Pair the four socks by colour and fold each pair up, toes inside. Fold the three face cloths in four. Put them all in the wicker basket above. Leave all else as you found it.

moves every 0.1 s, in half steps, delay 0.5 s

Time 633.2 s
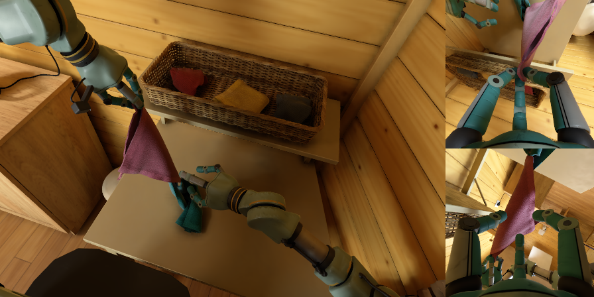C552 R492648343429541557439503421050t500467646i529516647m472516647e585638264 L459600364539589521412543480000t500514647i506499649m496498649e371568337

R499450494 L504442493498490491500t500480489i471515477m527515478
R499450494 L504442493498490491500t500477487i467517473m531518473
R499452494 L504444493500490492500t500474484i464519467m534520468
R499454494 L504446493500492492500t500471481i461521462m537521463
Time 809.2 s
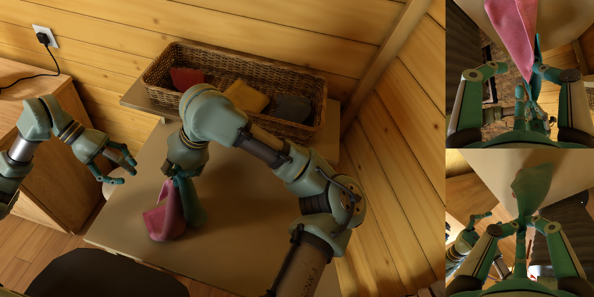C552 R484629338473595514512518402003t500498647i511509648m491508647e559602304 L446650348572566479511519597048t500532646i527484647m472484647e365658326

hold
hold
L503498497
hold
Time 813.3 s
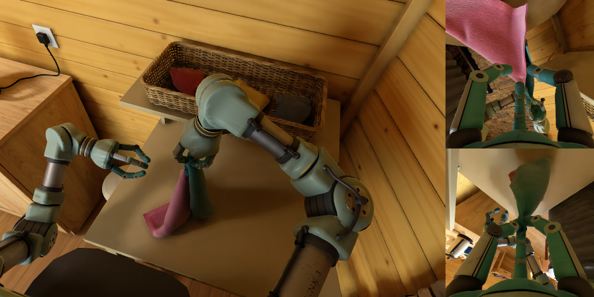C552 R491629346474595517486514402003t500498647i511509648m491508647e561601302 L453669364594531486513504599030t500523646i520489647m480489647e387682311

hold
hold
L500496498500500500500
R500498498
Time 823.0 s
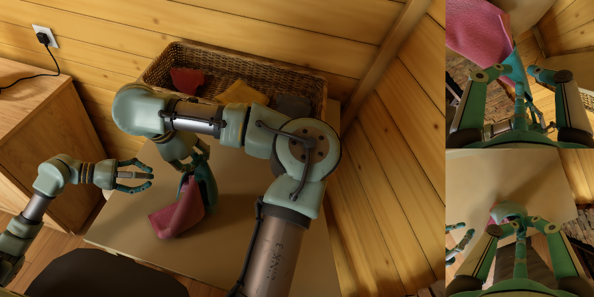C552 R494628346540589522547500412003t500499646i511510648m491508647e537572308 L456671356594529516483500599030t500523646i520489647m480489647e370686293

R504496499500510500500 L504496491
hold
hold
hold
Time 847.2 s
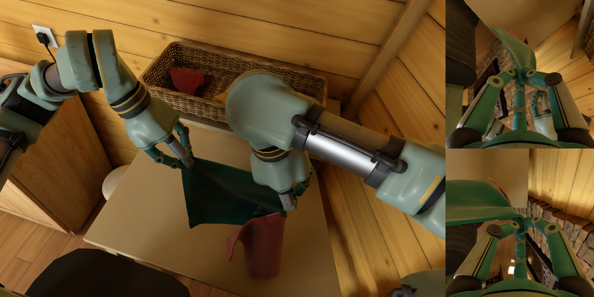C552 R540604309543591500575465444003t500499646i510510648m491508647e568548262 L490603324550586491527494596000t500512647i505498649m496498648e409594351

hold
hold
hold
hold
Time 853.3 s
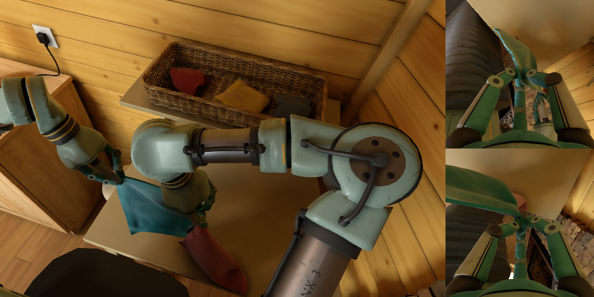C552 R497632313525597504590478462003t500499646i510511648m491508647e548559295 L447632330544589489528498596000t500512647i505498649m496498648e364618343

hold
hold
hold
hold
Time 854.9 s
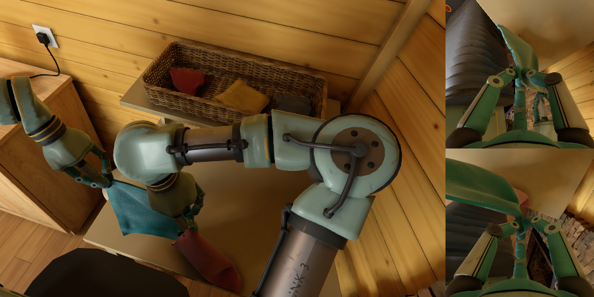C552 R492632311524597502591478464003t500499646i510511648m491508647e544558297 L442632328545588485529501596000t500511647i505498649m496499648e359619340

R491500465497498503500 L493500468490502500500
R490500459495498503500 L492500463490502500500
R490502459495496503500 L492500463490502498500
R491502465495496503500 L491500467490502498500
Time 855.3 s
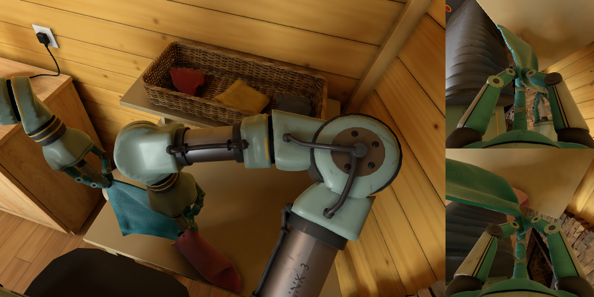C552 R492632311524597502591478464003t500499646i510511648m491508647e544558297 L442632328545588485529501596000t500511647i505498649m496499648e359619340

R491504474495496503500 L491502474492502498500
R494506482 L493506484
R496510491500496502500 L496512491
R497516497 L498516498
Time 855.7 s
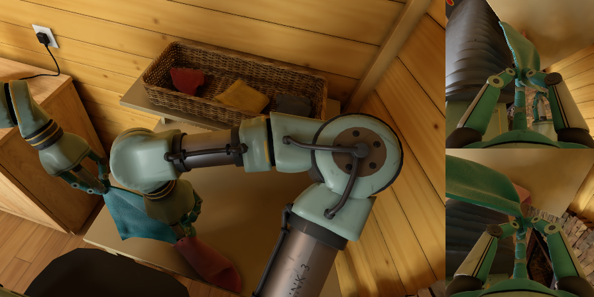C552 R490633306523597500591479465003t500499646i510511648m491508647e544557296 L441632324545587480530506595000t500511647i505498649m496499648e357620339

R496522499502496500500 L498522500
R496526501504496501500 L496524501
R495526503504494501500 L495524503
R494524509506494501500 L494522509502500502500e495526493
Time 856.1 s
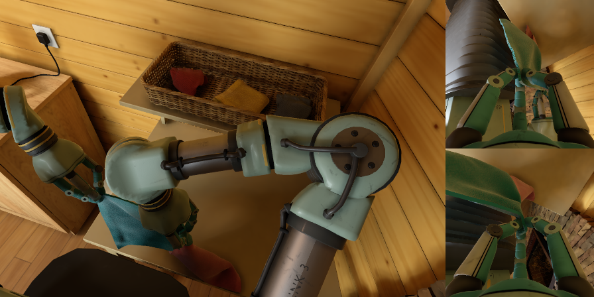C552 R489634301522598498592479468003t500499646i510511648m491508647e543558297 L440633319546586476531510594000t500511647i505498649m496499648e355621337

R495522515506494501500 L492520517503500503500
R496520530507492504500 L492520527507498504500
R495520542509490504500 L492520537511498504500
R495520552511490504500 L492520545515496505500
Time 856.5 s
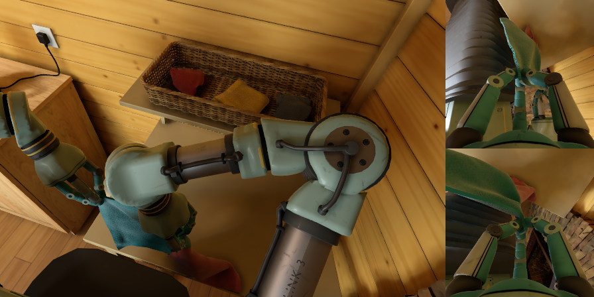C552 R488637302521598500593480470003t500499646i510511648m491508647e543560299 L439637320546586476531510594000t500511647i505498649m496499648e354624336

R496520558511490504500 L491518551517496506500
R496516558511490504500 L491516551517496506500
R497514553509490504500 L492514545517498508500m542523452
R497510542507492504500 L494510536513498505500
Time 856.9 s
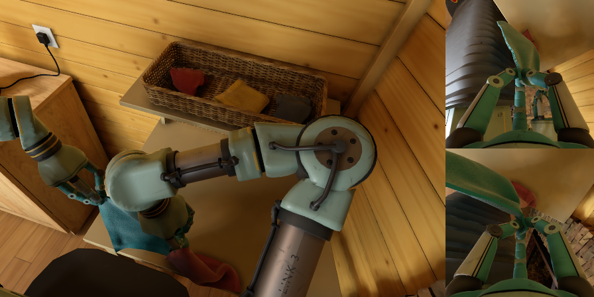C552 R487641304520598504594481472003t500499646i510511648m491508647e542564302 L438641322545586477531509595000t500511647i505498649m496499648e353627334

R500506529506494501500 L496506526509498504500
R501502516
hold
L500498500502500500500
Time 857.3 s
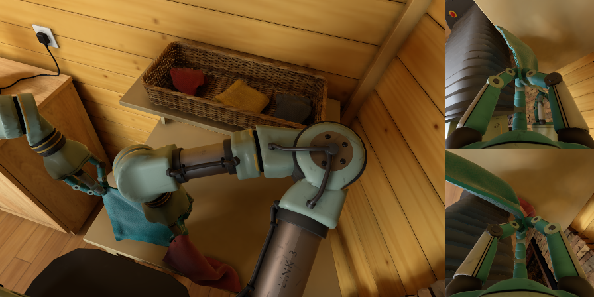C552 R486645314517598510596485477003t500499646i510511648m491508647e543571304 L436644331543589485529502596000t500511647i505498649m496499648e352628333

hold
hold
hold
hold
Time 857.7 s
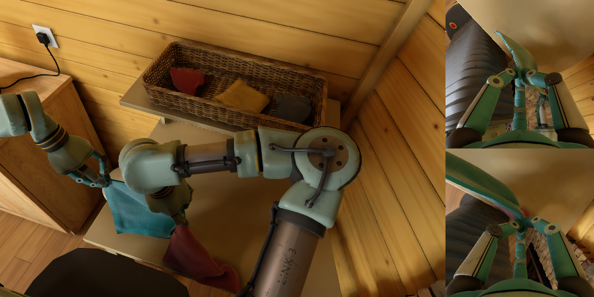C552 R485647320516598514597487480003t500499646i510511648m491508647e544574306 L435646337540591491528497596000t500511647i505498649m496499648e352628334

hold
hold
hold
hold
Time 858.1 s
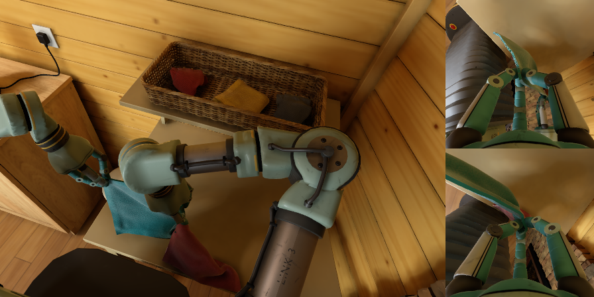C552 R485647321516598514597487480003t500499646i510511648m491508647e544575306 L435646337540591491528497596000t500511647i505498649m496499648e352628333

hold
R499500504502498500500 L500498502502500500500
R496502511 L496500509503498503500
R491506525504494501500 L491506523507498504500
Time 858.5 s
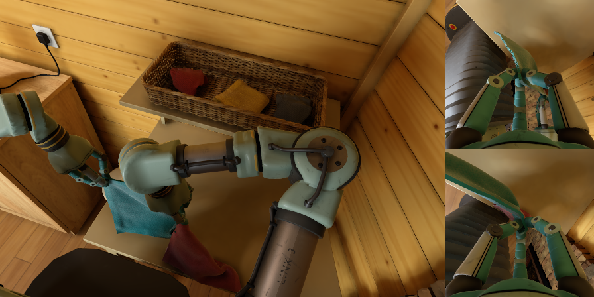C552 R485647321516598514597487480003t500499646i510511648m491508647e544575306 L435646337540591491528497596000t500511647i505498649m496499648e352628333

R486510538506492501500 L485510534511498504500
R483516550508490502500 L482516545513498505500
R482520555508488502500 L478518553515498505500
R483522560508488502500 L480520555517496508500e503522495
R485522560510486502500 L482522555519496508500
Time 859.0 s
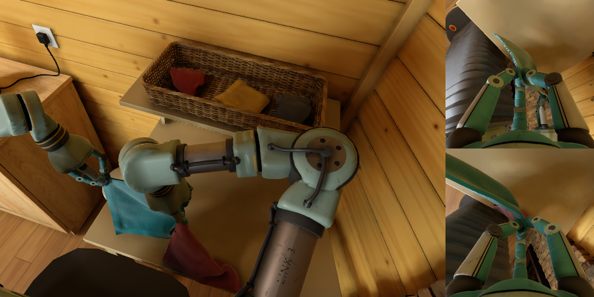C552 R485647322516598515597487481003t500499646i510511648m491508647e544575306 L434647338540591493528496596000t500511646i505498649m496499648e352628333

R490522557510488502500 L489522551517496508500
R493524550510488502500 L494524548517496508500
R501526541510488500500 L502524539515498505500
R507526534511488498500 L507526532515500505500
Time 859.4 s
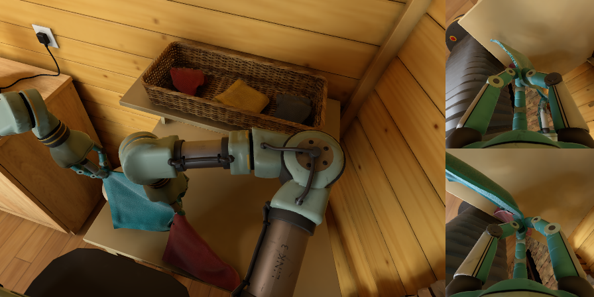C552 R482650331514597519598489486003t500499646i510511648m491508647e542580309 L431650346537593500527490596000t500511646i505498649m496499648e351630332

R512528529511488496500 L512526529514500503500
R515528526509488496500 L515528526514500503500
R518532522509488496500 L517530524514500503500
R520532523509488496500 L520532521514500503500t500467475
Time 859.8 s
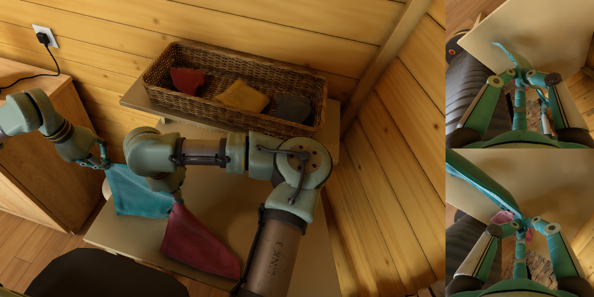C552 R480654340511596525599490492002t500499646i510511648m491508647e541588312 L429654355533594509525482595000t500511646i505498649m496499648e352633332

R520534521511488494500 L520532521514500503500m543524451
R520534521511490494500 L518534520514500503500t500470477i457526450m543527449e532548495
R518534520509490496500 L518534520512500503500e534550493
R518534520507490495500 L516534522512500503500
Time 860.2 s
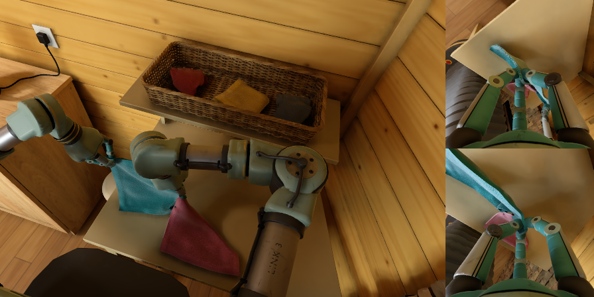C552 R481659346511595530599488499002t500499646i510511648m491508647e542595312 L430659361531594516526475593000t500511646i505499648m495498648e354638332

R518534522509492496500 L518534522512500503500
R517536524509494496500 L517534524512502503500
R515538526509496496500 L517536524512502503500
R515538526509496496500 L517538526512502503500
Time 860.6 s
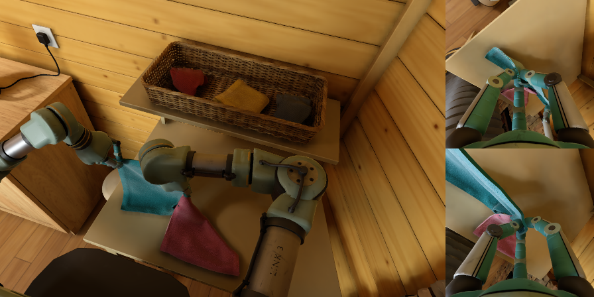C552 R484665350512592536599485504002t500499646i510511648m491508646e544602312 L433665365530593523527469591000t500508645i505496649m495495649e358645331

R515540526509496496500 L515540526512502503500
R515538526509496496500 L515538526510502502500
R515536524507496495500 L513536523510502502500e537544481
R514530521507496495500 L514530521508502502500e534538485
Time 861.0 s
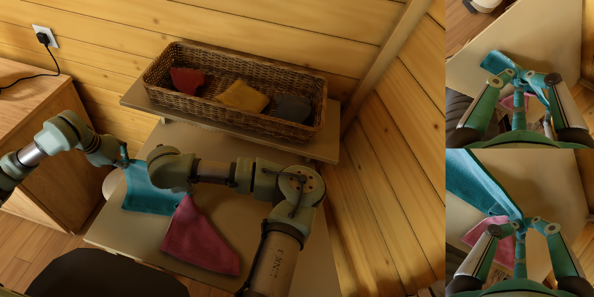C552 R487671355513590541598483508002t500499646i509511648m491508646e546609311 L436671370529591528528464589000t500508645i505496649m495495649e363652329

R511524515 L511524515508502502500e527530487
R506516510504498499500 L508514510e520520492
hold
R502500500 L502500502
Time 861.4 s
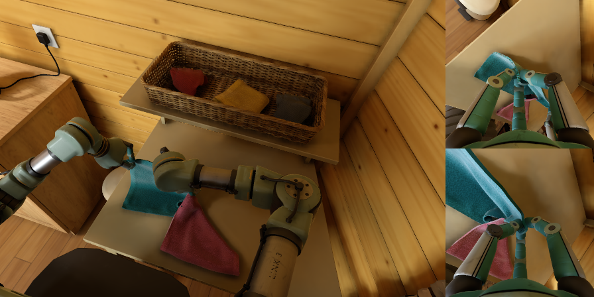C552 R489678360514588545598480509002t500499646i509511648m491508646e547616310 L438678374528590533529459586000t500508645i505496649m495495649e368660327

hold
hold
hold
R501500494500500498500 L500498492
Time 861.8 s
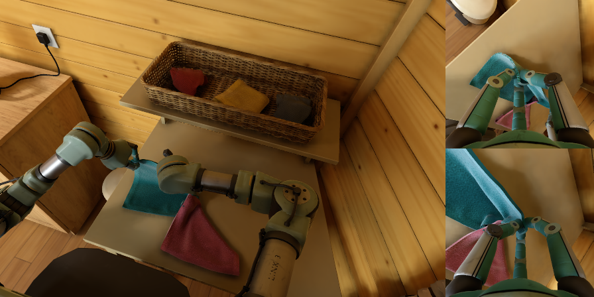C552 R491683363515587548597478510002t500499646i509511648m491508646e547621310 L440682377528589536530456585000t500508645i505496649m495495649e372665324

R500502492502498498500 L499500487
R501506486503496497500 L496506479
R500510482503496497500 L496510472500500498500
R501514478503494495500 L495514466
R501518476505494495500 L493516464
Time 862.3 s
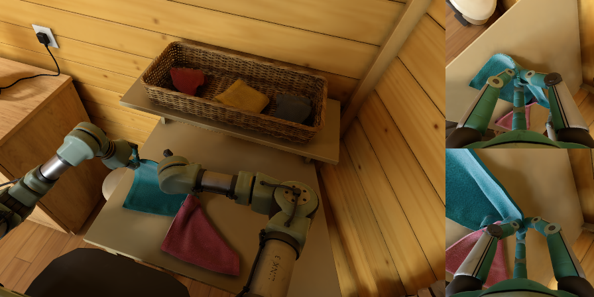C552 R491683363515586548597478510002t500499646i509511648m491508646e547621310 L440683378528589536530456585000t500508645i505496649m495495649e373665324

R502520474505494495500 L492518461500500498500
R502520474505494495500 L494518462e488522469
R500520471503494495500 L493520464500500498500
R498520471503492495500 L493520466500500498500
